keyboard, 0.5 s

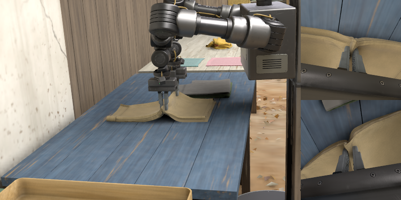R 74 521 1914, 0 100 0, 96 0 -26, 11. L 19 521 1709, 0 100 0, -97 0 25, 8. Base. Camera 580, -2 27 96, 100 7 0

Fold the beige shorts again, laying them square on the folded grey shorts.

R> r47 x5 L> r47 w1 x3
